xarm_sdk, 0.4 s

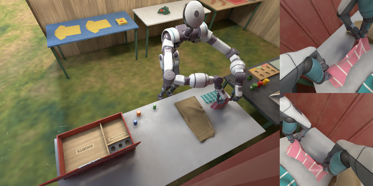R 815 -2 158, 0 0 -100, 98 18 0, 0, tips 20 49 153, 30 60 154, 4 61 154. L 836 187 117, 0 0 -100, -95 31 0, 0, tips 21 -44 154, 31 -61 154, 6 -60 154. Base. Camera 1280 -1078 1369, -57 25 -78, 39 92 0
right.set_servo_cartesian([814.5, -1.7, 157.7, -180.0, 0.2, 100.4])
right.set_gripper_position(0)
right.move_thumb(19.6, 49.0, 153.2)
right.move_index(29.8, 60.0, 154.1)
right.move_middle(4.3, 60.8, 153.7)
left.set_servo_cartesian([835.7, 186.8, 116.9, -179.9, 0.1, -107.8])
left.set_gripper_position(0)
left.move_thumb(21.4, -44.3, 153.7)
left.move_index(31.0, -60.8, 154.3)
left.move_middle(6.4, -59.9, 154.2)
base.move(0.0, 0.0, 0.0)

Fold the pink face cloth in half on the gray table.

right.set_servo_cartesian([814.5, -1.8, 157.8, -180.0, 0.2, 100.4])
right.set_gripper_position(2)
right.move_thumb(25.4, 83.6, 137.1)
right.move_index(28.6, 38.2, 143.2)
right.move_middle(6.6, 50.6, 147.9)
left.set_servo_cartesian([821.8, 192.1, 149.2, -180.0, 0.5, -103.8])
left.move_thumb(23.3, -63.1, 147.5)
left.move_index(29.2, -49.6, 150.0)
left.move_middle(6.6, -55.2, 151.9)
